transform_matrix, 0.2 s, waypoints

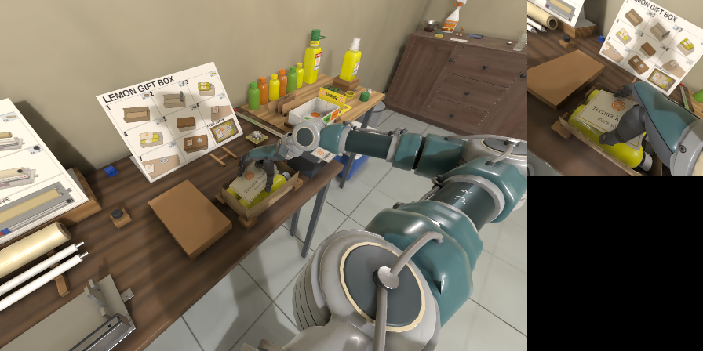R 365 -432 85, 9 28 -96, 100 -4 8, 88, tips 16 -1 125, 24 99 126, 5 104 125, -10 41 59, -21 41 54. Base. Head -56 45. Camera 95 -73 560, 39 -58 -71, -83 -55 0
matrix: 0.011 0.996 0.091 0.365 0.959 -0.037 0.281 -0.432 0.283 0.084 -0.955 0.085; gripper: 0.088; thumb: 0.016 -0.001 0.125; index: 0.024 0.099 0.126; middle: 0.005 0.104 0.125; ring: -0.010 0.041 0.059; little: -0.021 0.041 0.054
base: 0.000 0.000 0.000
head: -0.983 0.790

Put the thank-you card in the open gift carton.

matrix: -0.020 0.994 0.104 0.365 0.945 -0.015 0.328 -0.432 0.328 0.105 -0.939 0.083; gripper: 0.073; thumb: 0.016 0.003 0.126; index: 0.024 0.098 0.126; middle: 0.006 0.100 0.125; ring: -0.010 0.041 0.060
head: -0.981 0.790
